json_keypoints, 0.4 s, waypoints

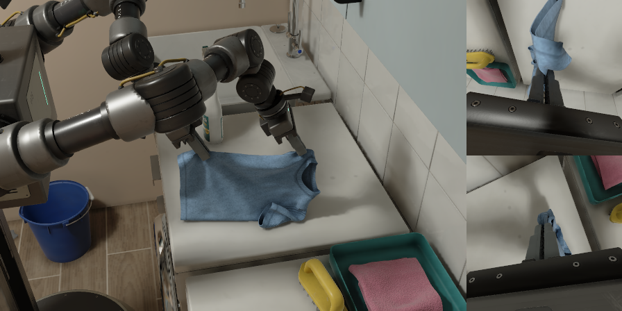R 706 -160 207, 48 -7 -87, -14 -99 0, 3. L 488 -128 205, 47 -7 -88, 15 99 0, 4. Base. Camera 389 -1177 995, 12 79 -61, 98 -18 -3
{"right": {"points": [648.4, -151.6, 311.5, 707.8, -148.2, 206.6, 704.4, -171.2, 206.5]}, "left": {"points": [431.5, -119.8, 310.4, 489.8, -116.5, 204.9, 486.1, -140.3, 204.9]}, "base": [0.0, 0.0, 0.000]}

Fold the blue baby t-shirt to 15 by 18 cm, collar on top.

{"right": {"points": [647.3, -157.4, 315.0, 706.5, -155.4, 210.1, 703.2, -176.8, 210.1]}, "left": {"points": [430.5, -121.9, 314.1, 488.9, -120.1, 208.7, 485.2, -142.5, 208.7]}}
